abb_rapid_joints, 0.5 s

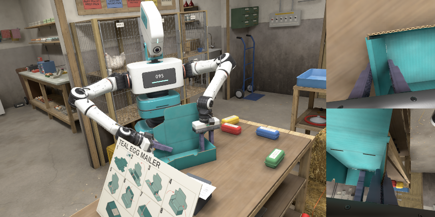R joints 94 48 -127 98 -9 34 74, 440 -65 56, -2 85 -53, -100 -2 0, 2. L joints 106 19 -127 86 -70 60 58, 503 116 34, 0 -1 -100, 2 -100 1, 36. Torso joints 397. Base. Camera 1477 -338 671, -91 23 -34, 28 95 -10
T_ROB_R: MoveAbsJ [93.6,47.7,-127.3,97.8,-9.3,34.3,73.9], vmax, fine, tool0;
T_ROB_R: g_MoveTo 2.5;
T_ROB_L: MoveAbsJ [106.1,19.2,-127.2,85.8,-69.9,60.3,57.6], vmax, fine, tool0;
T_ROB_L: g_MoveTo 36.1;
Set_torso [397.0];
Set_base [0.0,0.0,0.0];

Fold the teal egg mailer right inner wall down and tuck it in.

T_ROB_R: MoveAbsJ [94.5,46.9,-128.3,97.9,-10.0,33.5,75.0], vmax, fine, tool0;
T_ROB_R: g_MoveTo 0.0;
T_ROB_L: MoveAbsJ [105.5,20.4,-128.0,86.1,-70.8,59.8,56.9], vmax, fine, tool0;
T_ROB_L: g_MoveTo 8.1;
